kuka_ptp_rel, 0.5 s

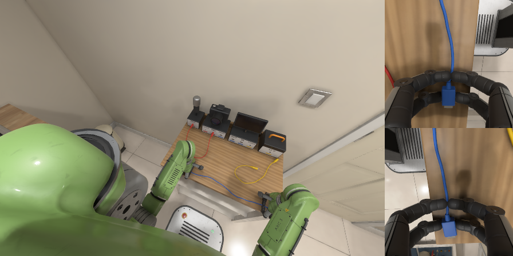R joints 17 -35 40 103 128 138 112, 325 -272 -2, 0 0 -100, 100 -2 0, 0, tips 19 -9 131, 18 6 131, -18 17 130, -18 -18 130. L joints -6 -39 45 100 131 134 136, 330 167 -3, 0 -2 -100, -100 1 0, 0, tips 18 9 130, 18 -4 130, -18 -16 130, -18 16 129. Torso joints 747. Base. Camera 98 31 746, 56 26 -79, 42 -91 0

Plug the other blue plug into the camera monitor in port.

R: PTP_REL {A1 0.01, A2 -0.03, A3 -0.02, A4 0.05, A5 0.03, A6 -0.04, A7 0.02}
R: SET_thumb({thumb_x 0.2, thumb_y 22.2, thumb_z -19.9})
R: SET_index({index_x 0.0, index_y -27.9, index_z -32.3})
R: SET_middle({middle_x 0.0, middle_y -30.2, middle_z -29.6})
R: SET_ring({ring_x 0.0, ring_y 30.4, ring_z -31.5})
L: PTP_REL {A1 0.00, A2 -0.03, A3 -0.03, A4 0.05, A5 0.03, A6 -0.05, A7 0.03}
L: GRIP(0.4)
L: SET_thumb({thumb_x 0.6, thumb_y -9.8, thumb_z -11.5})
L: SET_index({index_x 0.0, index_y 11.9, index_z -19.4})
L: SET_middle({middle_x 0.0, middle_y 13.1, middle_z -18.1})
L: SET_ring({ring_x 0.0, ring_y -13.5, ring_z -17.2})
